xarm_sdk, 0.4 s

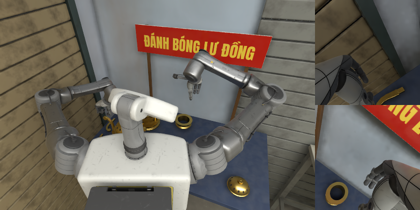R 568 -240 323, 0 0 -100, 94 -34 0, 45, tips 14 20 134, 25 81 135, 7 82 135, -12 82 131. L 657 314 108, 0 0 -100, -37 -93 0, 12, tips 16 -30 122, 18 -71 124, 7 -47 80, -11 -43 72. Base. Camera -303 -87 944, 78 4 -62, 2 -100 -3
right.set_servo_cartesian([568.2, -240.3, 323.1, 179.9, -0.1, 70.2])
right.set_gripper_position(365)
right.move_thumb(13.6, 20.4, 134.1)
right.move_index(24.9, 80.8, 135.3)
right.move_middle(6.9, 81.5, 135.2)
right.move_ring(-11.7, 81.5, 131.3)
left.set_servo_cartesian([656.7, 314.0, 108.2, 179.9, 0.2, -21.7])
left.set_gripper_position(101)
left.move_thumb(16.3, -30.5, 122.5)
left.move_index(18.2, -71.3, 123.6)
left.move_middle(6.5, -46.7, 80.4)
left.move_ring(-10.7, -43.5, 71.5)
base.move(0.0, 0.0, 0.0)

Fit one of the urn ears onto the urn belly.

right.set_servo_cartesian([568.3, -240.4, 323.0, 179.9, -0.1, 70.2])
right.set_gripper_position(367)
right.move_thumb(13.7, 19.7, 134.1)
right.move_index(24.9, 81.3, 135.4)
right.move_middle(6.8, 81.2, 134.9)
right.move_ring(-11.6, 81.7, 131.2)
left.set_servo_cartesian([656.9, 313.5, 38.4, 179.9, 0.1, -21.5])
left.set_gripper_position(102)
left.move_thumb(16.7, -30.2, 122.6)
left.move_index(17.6, -70.8, 123.5)
left.move_middle(6.5, -47.3, 80.3)
left.move_ring(-10.7, -43.5, 71.8)
base.move(0.1, -0.1, 0.0)
